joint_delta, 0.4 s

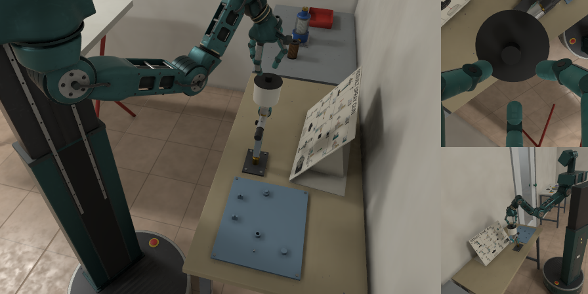R joints -87 60 81 -25 -103 -158, 162 568 1167, 4 4 -100, -64 -77 -6, 52, tips 0 -35 153, 29 17 153, -29 17 153. Torso joints 718. Base. Camera 718 -205 1735, -49 52 -70, 71 70 2

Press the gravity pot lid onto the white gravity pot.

R387418639435508484508t500497500i504502500m496502500 B500500500
